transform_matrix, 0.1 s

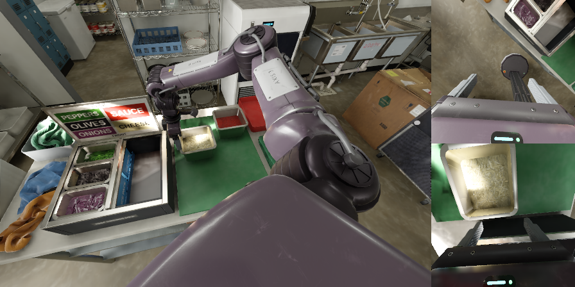R 542 -282 177, 0 0 -100, -82 58 0, 88. L 363 249 536, 0 0 -100, 0 -100 0, 110. Base. Head -47 52. Camera 105 -58 731, 42 -45 -79, -73 -68 0
right matrix: -0.577 -0.817 -0.003 0.542 -0.817 0.577 0.001 -0.282 0.001 0.003 -1.000 0.177; gripper: 0.088
left matrix: 1.000 0.000 0.000 0.363 0.000 -1.000 0.001 0.249 0.000 -0.001 -1.000 0.536; gripper: 0.110
base: 0.000 0.000 0.000
head: -0.818 0.901

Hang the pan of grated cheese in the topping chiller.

right matrix: -0.576 -0.817 -0.006 0.544 -0.817 0.576 -0.002 -0.281 0.005 0.004 -1.000 0.176
left matrix: 1.000 0.000 -0.003 0.365 0.000 -1.000 -0.002 0.251 -0.003 0.002 -1.000 0.535
